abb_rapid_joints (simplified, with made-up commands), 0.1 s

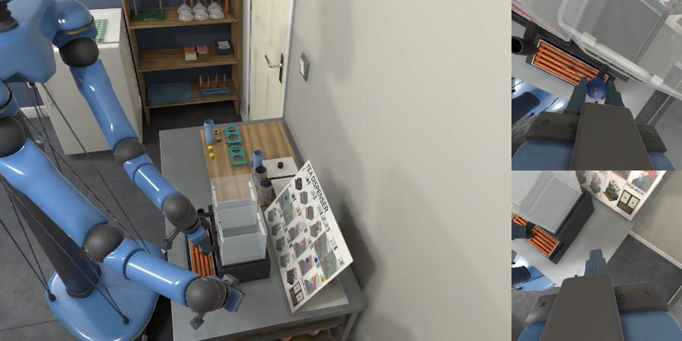R joints 23 45 59 35 -101 -80, 684 -333 199, 24 52 -82, 91 -42 0, 0. L joints -45 44 59 -18 -101 80, 556 -164 165, 24 20 -95, 62 -78 0, 34. Torso joints 710. Base. Camera 785 -861 1194, -8 71 -70, 99 14 3
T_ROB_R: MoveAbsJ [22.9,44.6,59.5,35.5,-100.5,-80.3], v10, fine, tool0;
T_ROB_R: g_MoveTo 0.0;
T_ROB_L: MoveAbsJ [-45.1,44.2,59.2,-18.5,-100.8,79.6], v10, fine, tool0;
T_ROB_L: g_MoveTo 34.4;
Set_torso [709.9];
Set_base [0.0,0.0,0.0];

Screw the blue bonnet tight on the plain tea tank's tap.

T_ROB_R: MoveAbsJ [22.9,44.6,59.6,35.5,-100.5,-80.2], v10, fine, tool0;
T_ROB_R: g_MoveTo 0.1;
T_ROB_L: MoveAbsJ [-44.6,40.1,66.6,-16.8,-98.7,61.8], v300, fine, tool0;
T_ROB_L: g_MoveTo 28.8;
Set_base [0.0,-0.1,0.0];
